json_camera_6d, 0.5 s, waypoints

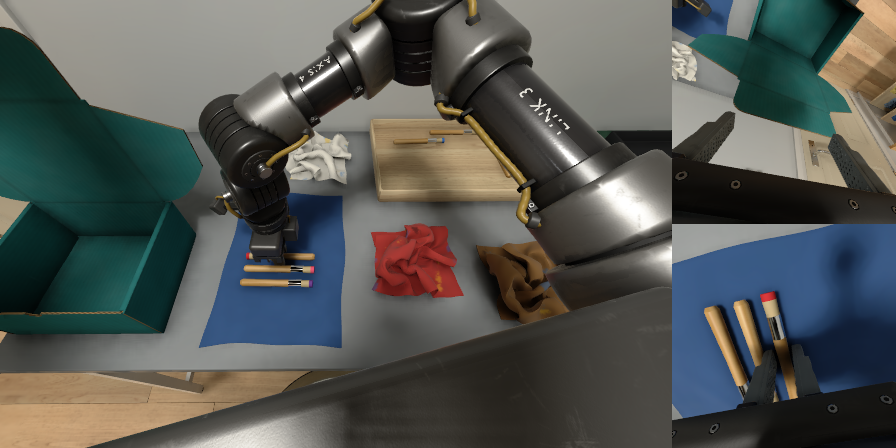R -112 61 562, 0 57 82, 2 -82 57, 20. L -380 -192 191, -22 22 95, -96 14 -26, 110. Base. Head -14 55. Camera 513, 0 -57 -82
{"right": {"position": [-0.112, 0.061, 0.562], "rotation": [-1.000, -0.014, 0.009, 0.017, -0.822, 0.570], "gripper": 0.020}, "left": {"position": [-0.380, -0.192, 0.191], "rotation": [0.193, 0.964, -0.181, -0.956, 0.143, -0.256], "gripper": 0.110}, "base": [0.000, 0.000, 0.000], "head": [-0.243, 0.961]}

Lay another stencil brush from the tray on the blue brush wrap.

{"right": {"position": [-0.112, 0.043, 0.536], "rotation": [-1.000, -0.015, 0.008, 0.017, -0.822, 0.570], "gripper": 0.020}, "left": {"position": [-0.379, -0.192, 0.191], "rotation": [0.193, 0.964, -0.181, -0.956, 0.143, -0.256], "gripper": 0.110}, "base": [0.000, 0.000, 0.001], "head": [-0.243, 0.961]}
